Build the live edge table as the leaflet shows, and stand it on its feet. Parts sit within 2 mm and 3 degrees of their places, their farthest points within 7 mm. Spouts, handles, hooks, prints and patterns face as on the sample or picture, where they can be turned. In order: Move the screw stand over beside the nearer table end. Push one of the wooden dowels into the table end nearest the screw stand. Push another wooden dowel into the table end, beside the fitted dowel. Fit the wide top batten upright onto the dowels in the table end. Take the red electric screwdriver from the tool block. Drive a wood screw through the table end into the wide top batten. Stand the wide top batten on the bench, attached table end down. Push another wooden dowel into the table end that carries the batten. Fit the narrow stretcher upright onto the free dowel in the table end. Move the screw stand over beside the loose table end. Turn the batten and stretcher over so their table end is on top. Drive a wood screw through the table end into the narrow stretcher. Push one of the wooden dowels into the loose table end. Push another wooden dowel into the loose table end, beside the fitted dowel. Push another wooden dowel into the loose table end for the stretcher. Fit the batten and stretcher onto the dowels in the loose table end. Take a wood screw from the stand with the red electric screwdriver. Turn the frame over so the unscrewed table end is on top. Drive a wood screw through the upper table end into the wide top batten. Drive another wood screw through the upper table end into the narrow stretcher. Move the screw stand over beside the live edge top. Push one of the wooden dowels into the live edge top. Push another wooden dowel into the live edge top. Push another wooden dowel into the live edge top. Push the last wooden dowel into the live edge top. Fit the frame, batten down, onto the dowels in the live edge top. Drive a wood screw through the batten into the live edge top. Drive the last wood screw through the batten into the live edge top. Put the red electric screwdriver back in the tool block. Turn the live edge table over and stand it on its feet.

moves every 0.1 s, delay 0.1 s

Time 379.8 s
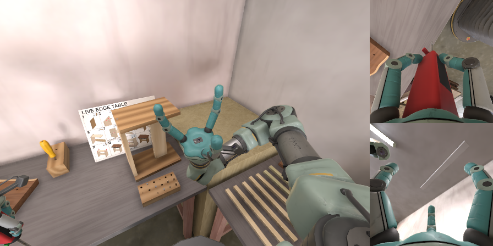C536 R501537313488401490459496591135t500424647i566538646m435538646e569568342 L380616287500600500600500495039t500525645i521484646m470490646e360538221 E473536

R477507537467479499500
R476509538467479501500
R475509538467479502500
R475509538467480503500e479509502
R476510537467480503500e486508501
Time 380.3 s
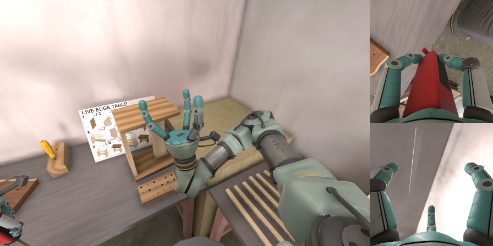C536 R490542333484408537432537563135t500424647i566538646m435538646e556573344 L380617287500600500600500495039t500525645i521484646m470490646e360538221 E473536

R476516534468481503500e488511499
R476523530470482505500e486514498
R475533523472484506500e483523495
R474543517474487508500e480532492
R472552510476489509500e476540488
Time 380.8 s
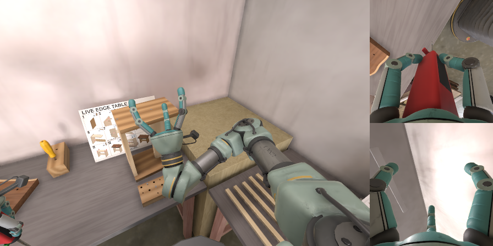C536 R476558348476435572415550516135t500424647i566538646m435538646e550583342 L380617287500600500600500495039t500525645i521484646m470490646e360539221 E473536

R472557507477491510500e474542485
R472560505477492510500e475541482
R472560505478492510500e476532484
R472560504478492510500e477526485
R473560505478492510500e477516489
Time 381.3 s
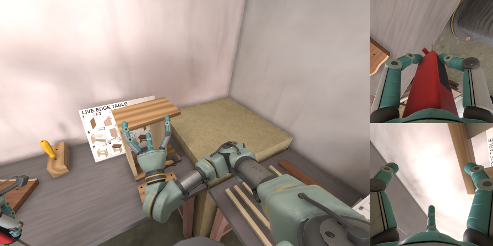C536 R463584351475457587408538492135t500424647i566538646m435538646e539601334 L380617287500600500600500495039t500525645i521484646m470490646e360538222 E473536

R473561505477492510500e477510492
R473560506478492510500e477504494
R473560505478492510500e476498497
R474558506478492510500
R476552505479493509500
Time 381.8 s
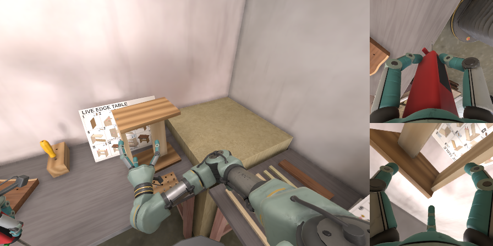C536 R448616355467487593406513469135t500424647i566538646m435538646e528604331 L380617287500600500600500495039t500525645i521484646m470490646e360538222 E473536

R480545504482494508500
R486533503486495506500e488497499
R491523502491496504500e493498500
R496511500495498502500
hold
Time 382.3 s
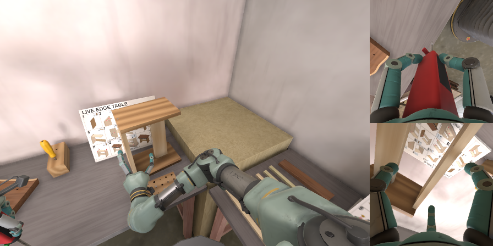C536 R442629356462499593407500462135t500424647i566538646m435538646e523603330 L380616287500600500600500495039t500525645i521484646m470490646e360538222 E473536

L502497499
hold
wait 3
R502497500 L502497499
hold
hold
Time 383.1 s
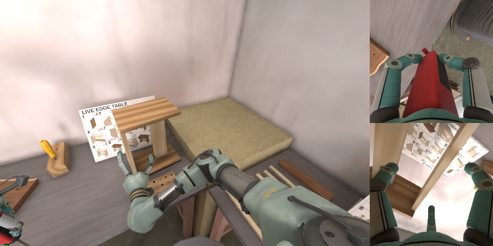C536 R442629356462500593407500462135t500424647i566538646m435538646e523603330 L380616287500600500600500495039t500525645i521484646m470490646e360538221 E473536

hold
R501498502
R499498506
R496498512
R492498517
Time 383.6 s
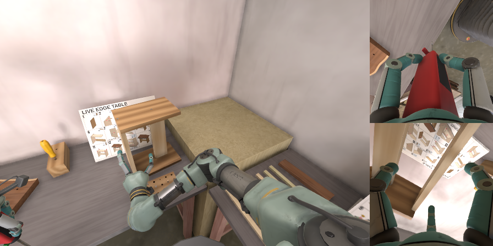C536 R442629358462500593407500462135t500424647i566538646m435538646e523602331 L380616287500600500600500495039t500525645i521484646m470490646e360538221 E473536

R488498523500499500500
R486498527e496500498
R487499528e498506495
R489499527e499509494
R493499524e500510494
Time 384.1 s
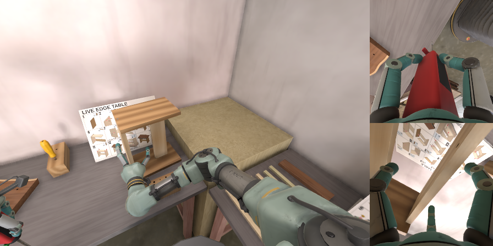C536 R435629370462500592408500462135t500424647i566538646m435538646e521603330 L380617287500600500600500495039t500525645i521484646m470490646e360538221 E473536

R496499520e501510494
R500498515e502508495
R503498512e503506497
R504498508e503506497
R504498504e502506497
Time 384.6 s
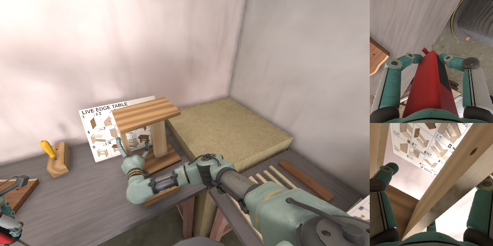C536 R433629378461500592408500461135t500424647i566538646m435538646e523607328 L380616287500600500600500495039t500525645i521484646m470490646e360538221 E473536

R503499501
hold
Ri500499501m500499501
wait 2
Rt500507500i495497500m506496500
Rt500521504i495496500
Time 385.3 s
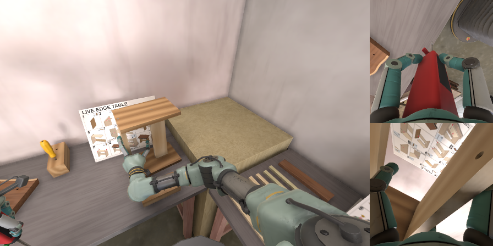C536 R434630379461500592408500461134t500426647i565538647m435538647e524608327 L380616287500600500600500495039t500525645i521484646m470490646e360538221 E473536

Rt500535504i496496499m505496499
Rt500535502i495495499m505495499
Rt500538495i495494499m505495499
Rt500539486i495494500m503495500
Rt500537481i498495502m500496502
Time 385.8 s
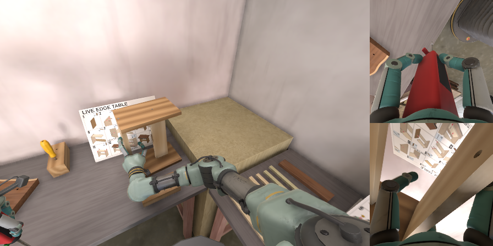C536 R434630378461500592408500461093t500473648i559534645m442534645e524608327 L381616287501600500600499495039t500525645i521484646m470490646e361538222 E473536

R503498500t500533474i500497503m499497503
Rt500526476i499497504m501497504
Rt500521478i499498503m500498503
Rt500520481i501497502m498497502
Ri502494501m497494501
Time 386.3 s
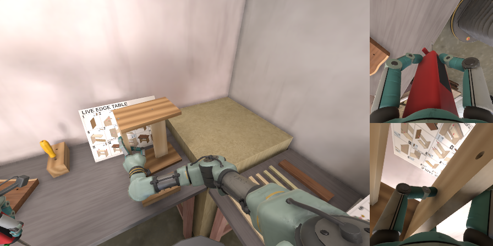C536 R434630379461500592408500461085t500507629i561539648m439539648e524608327 L380616287500600500600500495039t500525645i521484646m470490646e360538221 E473536

hold
Lt499469483i462524469m547523464
Ri500494498m500495498
Ri504493497m496494497
Ri506490497m492493496
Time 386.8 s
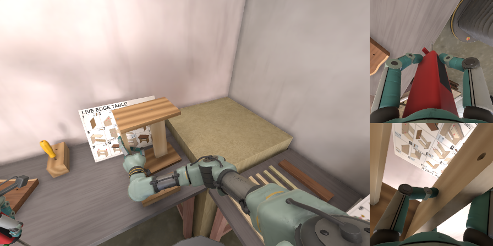C536 R434630379462500593407500462088t500509629i561541646m438540646e524608327 L380616287500600500600500495039t500525645i521484646m470490646e360538221 E473536

Ri505484497m494487496
Ri503481499m497482498
Ri500479502m502478501
hold
L502497499
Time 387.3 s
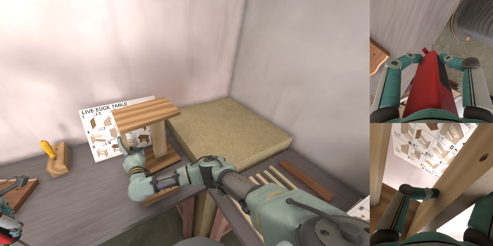C536 R434630379461500592408500461089t500508629i563539645m435539643e524608327 L380616286500600500600500495039t500525645i521484646m470490646e360538221 E473536

R502495498499500502500
R503490499498500504500e502503499
R504481500496500508500e506505498
R506470502493501512500i497495503m506493506e509505498
R507461502490501517500i494494504m506491506e510506498
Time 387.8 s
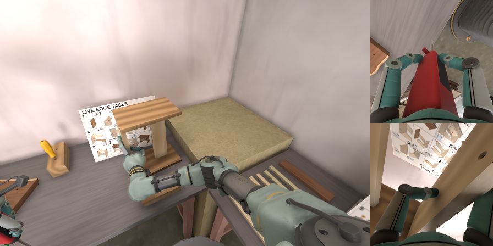C536 R435627379461501592408495461088t500508629i564537645m436539644e528609326 L381616286501600500600499495039t500525645i521484646m470490646e361538221 E473536

R508453501487501521500i492492504m505489506e510508496
R508453501486500523500i490489504m507483506e509511494
R509455504486499524500i488487503m507478504e507512491
R511463505485500524500i487485502m508474501e504515488
R512468506485500525500e500516486
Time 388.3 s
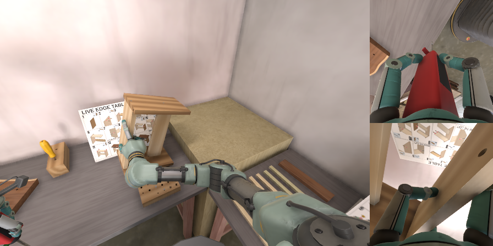C536 R438608381460508591417456467085t500507631i561537648m438538648e532615323 L380616286501600500600499495039t500525645i521484646m470490646e360538221 E473536

R512472505485500525500e496518484
R512476505485500525500e493518481
R510478503485500525500e488518479
R509479503485500524500i506494498m504501498e483516478 Lt499469482i461522469
R506478500487500522500i510489497m505507497e477515476
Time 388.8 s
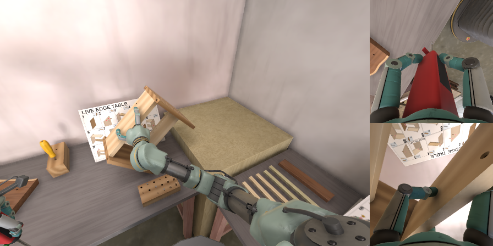C536 R442599383457514589438423482081t500505632i557541647m437529648e528624314 L380616286500600500600500495039t500525645i521484646m470490646e360538221 E473536

R505473497489500521500i512486497m505515495e472512476
R503475488492500517500m499507498e471511474
R501481478494501512500i508484500m497500501e470511470
R496486465497501507500i505482502m496496503e465512459
R493488456499501504500e462512450
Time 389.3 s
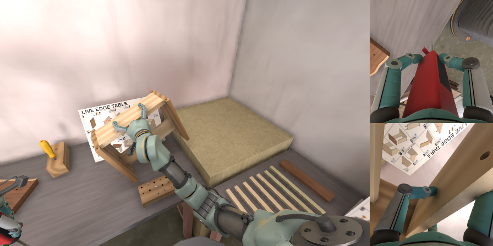C536 R443593379452516586464407497086t500506631i567533644m440539645e515630299 L381616286501600500600499495039t500525645i521484646m470490646e360538220 E473536

R490492449i491505503m499494502
R489493446i484509502m500491502e485508469
R489494445i479510502m501489502e497506484
R490494446i480506501m503490501e502504494 L503497499
R492494450i488496502m504495500e502502500
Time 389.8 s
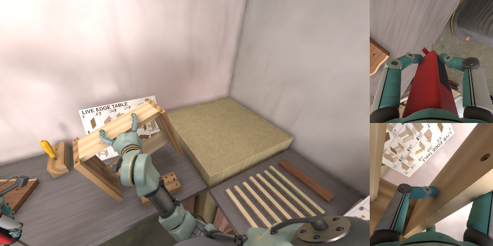C536 R438592357452516586466406499081t500505632i554545646m437531648e509635284 L381617286501600500600499495039t500525645i521484646m470490646e361538221 E473536

R493493456i500484502m505502499e501499506
R494494466e500498508
R497495476e499498507
R500495486i519490499m495507499
Ri523492496m491507499
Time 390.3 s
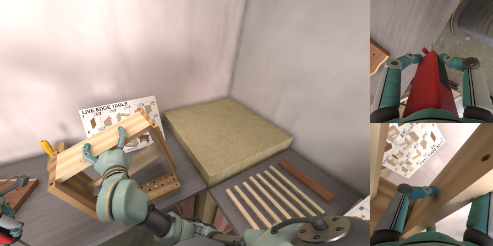C536 R434592340452516586466406499077t500505632i556535647m443536647e509634285 L381616286501600500600499495039t500525645i521484646m470490646e361538221 E473536

Ri525494495m489504499
Ri518494495m490501499
Ri505493499m500497500
Ri495493502m505496501
hold
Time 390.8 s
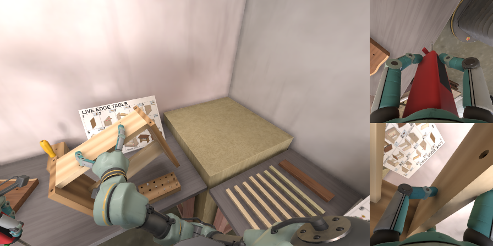C536 R434592340452516586466406499096t500506631i578535643m433539646e509634284 L381616286501600500600499495039t500525645i521484646m470490646e361538221 E473536

Ri496494502m510494501e502497508
Ri497493502m511493501e504495517
Rm512492501
Rm510491501
Rm506491502
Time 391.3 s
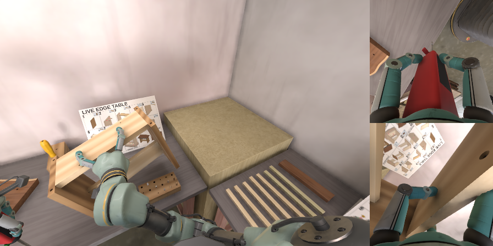C536 R434592340452516586466406499089t500506632i576536643m443536646e510633288 L381616286501600500600499495039t500525645i521484646m470490646e361538221 E473536

R502495498m501491503
hold
hold
hold
hold
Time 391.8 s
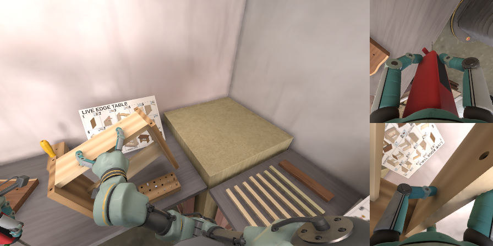C536 R434592340452516586466406499087t500504632i576536643m442534648e510633288 L381617286501600500600499495039t500525645i521484646m470490646e361538221 E473536

B505501507
B515502520
B526504535
B535507548
B542509557
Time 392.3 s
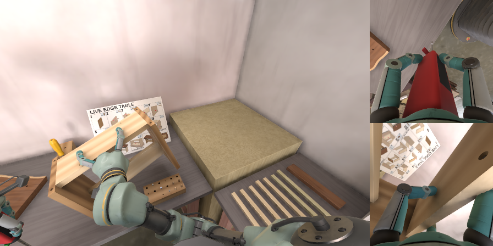C536 R433591341452516586466406499086t500504632i575535644m442534648e507633290 L379616288500600500600500495039t500525645i521484646m470490646e358539223 E473536

B546509562
B546509562
B543509557
B536507549
Lt499469482m546524463 B527505538
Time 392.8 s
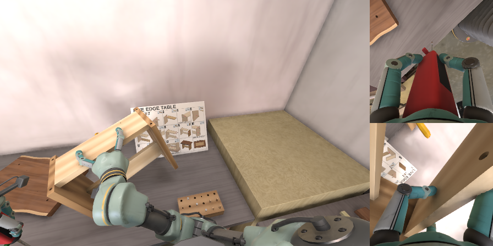C536 R434592339452516586466406499086t500504633i575536644m442533648e509633288 L381617286501600500600499494039t500525645i521484646m470490646e361538218 E473536

B516503523
B506501509
hold
hold
hold
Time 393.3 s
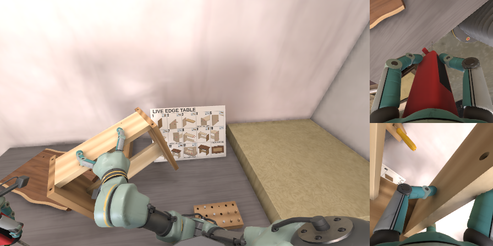C536 R435591339452516586467406499086t500504633i574536644m442533648e511634287 L382616286500600500600500495039t500525645i521484646m470490645e361538221 E473536

hold
hold
hold
hold
hold
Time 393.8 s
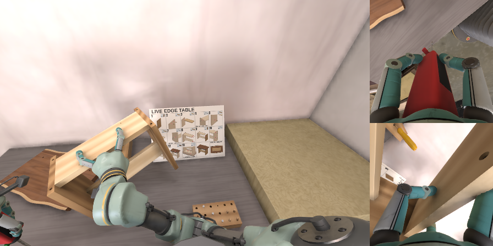C536 R434592340452516586466406499086t500504633i575536644m442533648e510633288 L381617286501600500600499495039t500525645i521484646m470490645e361538221 E473536

hold
hold
R502496499500500500500
hold
hold
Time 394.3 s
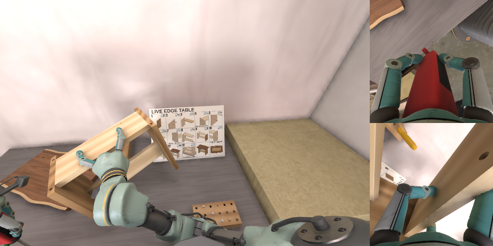C536 R434592340452517586467406500086t500504633i575536644m442533648e510633288 L381616286501600500600499495039t500525645i521484646m470490645e361538221 E473536

hold
hold
R503494497 L503496498
R503494497e493502504 Le501503502
Re489505505 Le501506501
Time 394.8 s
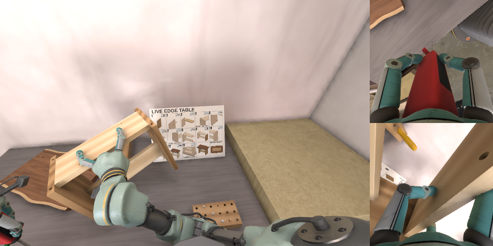C536 R434592340452517586467406500086t500504633i575536644m442533648e509634288 L381616286500600500600500495039t500525645i521484646m470490645e361538221 E473536

Re485509506 L502497498e502510500
Re482509506 Le502511500
R502493499e481509506 Le503511500
Re482508506 L502496499e503511501
Re484507505 L502496499e503509501
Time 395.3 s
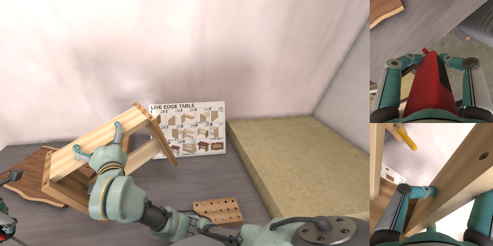C536 R434584340452517586467406500086t500504633i575536644m442533648e503630289 L381608286501600500600499495039t500525645i521484646m470490645e362535219 E473536

R503494498e487505505 Le502508502
Re492503504 L503497499
hold
L502497499
hold
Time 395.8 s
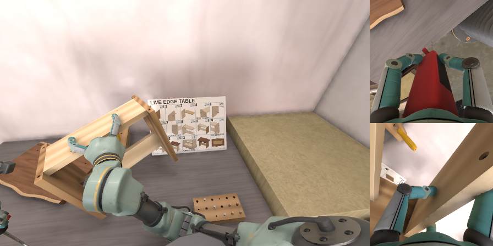C536 R434578340452516586467406499086t500504633i575536644m442533648e500627290 L381602287501600500600499495039t500525645i521484646m470490645e362531219 E473536

hold
hold
hold
R502491500 L498497496
R501484502502500499500 L493495494
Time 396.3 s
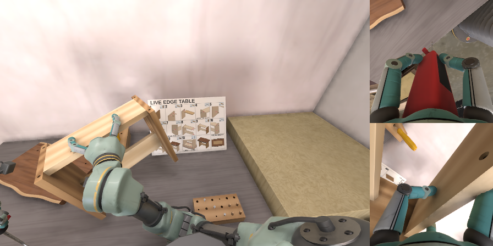C536 R434578340452517586467406500086t500504633i575536644m442533648e499627290 L381603286501600500600499494039t500525645i521484646m470490645e362532219 E473536

R500473506503501499500 L485493490
R499465509504501499500e484479519 L478492486
R499455513504502499500e485469535 L470490482
R499449515504502499500e484462539 L466489479
R499445517504502499500e484457537 L467489480
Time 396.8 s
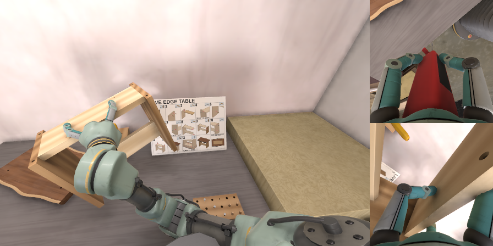C536 R432563346454514588466406497086t500504633i575536644m442533649e493616299 L369600280501600500600499495039t500525645i521484646m470490645e361532210 E473536

R499444517504502499500e488453539 L472490483
R499444517505502499500e491452537 L480492487
R499444517505502498500e491454531 L487493491
R500445516505502498500e489456522 L495496494t499469482i462523469m547523464
R500447514506502498500e492460519
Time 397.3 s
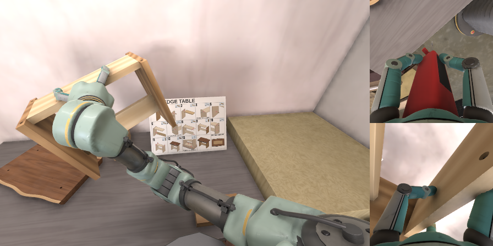C536 R430538355457510590464407493086t500504633i575536644m442533649e487596313 L359598275501600500600499495039t500525645i521484646m470490645e361533204 E473536

R504455512509504498500 L502497498
R507464509512505497500
R512476507516508496500
R516484504519509495500
R518492502522511494500m495505497
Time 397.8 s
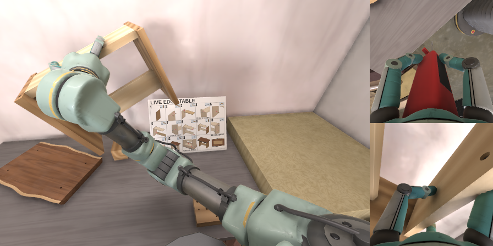C536 R434527360467493594459411479086t500504633i575536643m442532649e488589317 L359598275501600500600499495039t500525645i521484646m470490646e361533204 E473536

R519495502523511494500m491507495
R519496501523512493500m488510493
R520495502523512493500m493505496
R519494501523512493500m501499501
R518493500524512493500m505496503
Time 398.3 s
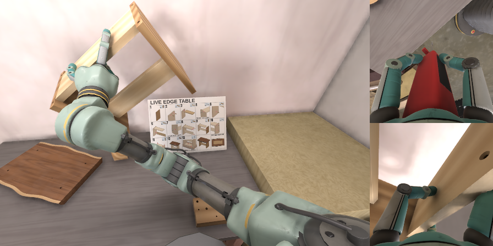C536 R441527362482468593448423463095t500504632i575536643m433540643e497597320 L359598275501600500600499495039t500525645i521484646m470490646e361533203 E473536

R515492497524512492500
R513490494523512492500m506495503
R511487491523512492500m508492504
R510486488523513492500m510490505e519497513
R509485487523513491500m510489505e518494514
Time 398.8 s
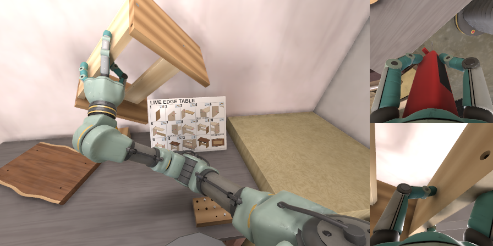C536 R447524358496439579432444453088t500504632i575537643m441535648e505601323 L359598275501600500600499495039t500525645i521484646m470490646e360533203 E473536

R509484487523513491500e518493514
R509484487523513491500m504493502e518493514
R509484487524513491500e518491514
R508484485524514491500e518491514
R507485484523514491500e517490514
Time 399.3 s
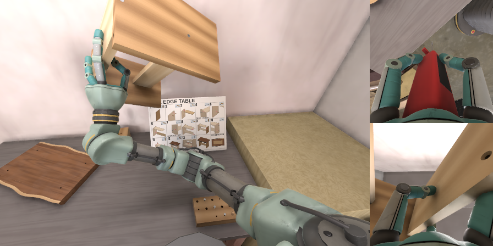C536 R450520353503419558419464454086t500503633i575538643m442533649e510600326 L359598275501600500600499495039t500525645i521484646m470490646e360533203 E473536

R505487480523514491500e516490513
R504490478523514492500e515491512
R502491475523514492500e514491510
R501493476521513492500m494501497e513491510
R501493482515509493500m491501495e511492509
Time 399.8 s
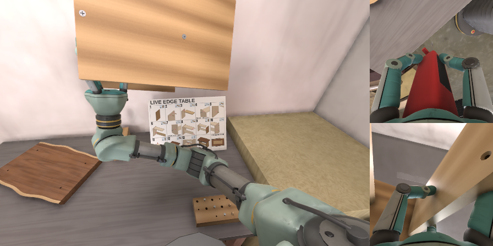C536 R450518341506404527407484467089t500503632i575538643m441539647e513598329 L359598275501600500600500495039t500525645i521484646m470490646e360533203 E473536

Rm489499494e510493508
Rm488492495
Rm491485499
Rm496481503
hold
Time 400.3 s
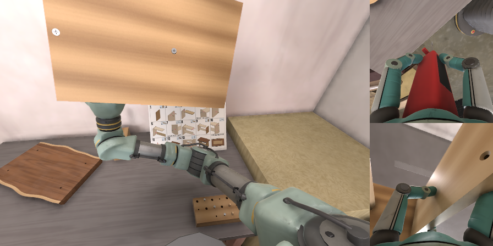C536 R450518340507403524406486468095t500504631i576539642m432537643e513598329 L359598275501600500600499495039t500525645i521484646m470490646e360533204 E473536

hold
R502493489509505494500
R501493479515510492500
R500493472520514491500
R500492472521515490500
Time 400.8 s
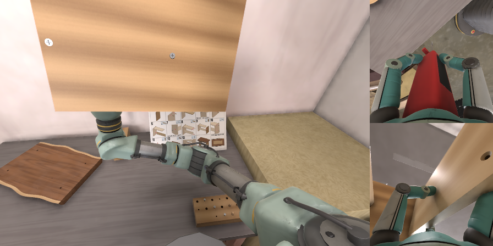C536 R450518334505401510403492476094t500503632i575540642m431535644e514597330 L359598275501600500600499495039t500525645i521484646m470490646e360533203 E473536

R499493474521515491500
R498493476521515491500m511501504
R496494478520515492500m518501506
R495493480520515492500m520500506
R493493481520515492500m516489507
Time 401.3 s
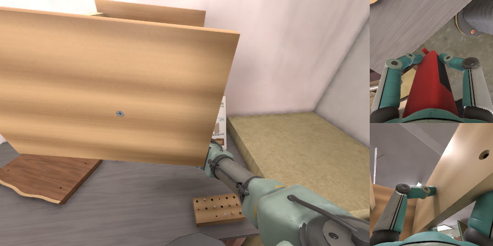C536 R447518323498402479400502501096t500503631i576537642m438551643e517592334 L359598275501600500600499495039t500525645i521484646m470490646e360533204 E473536

R492492482519514492500m512478507
R491492482519514492500
R492492482518514493500
R492493482518515493500
R492493482518515493500
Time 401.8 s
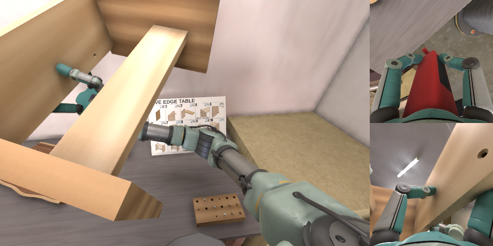C536 R442518314485414452403502526093t500503632i576536643m442550644e520583338 L359598275501600500600499495039t500525645i521484646m470490646e360533204 E473536

R492494485518515493500
R493495487518515493500
R493498491517514493500
R493500493517514494500
R493502496517514495500
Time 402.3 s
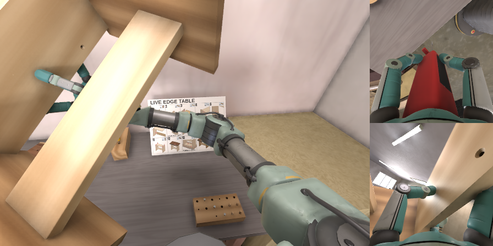C536 R437520309468432433413493548092t500503632i575533644m442550644e525573342 L359598275501600500600499495039t500525645i521484646m470490646e360533204 E473536

R493503497517514495500i498495501
R494502498517514495500
R494502497517514495500i499495501
R494502498517514496500i499495501
R494503499516514496500
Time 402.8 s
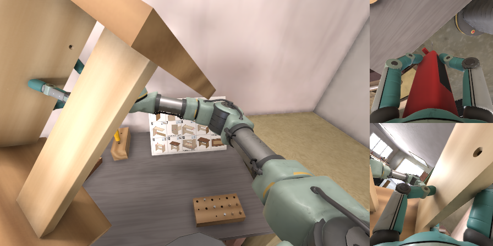C536 R432525308449458425427474564089t500503633i574527644m442550645e531563345 L359598275501600500600499495039t500525645i521484646m470490646e360533204 E473536

R494501503516514497500
R495499508516514497500i499498500
R496497516517514498500
R497496521517513498500
R498494524517513498500
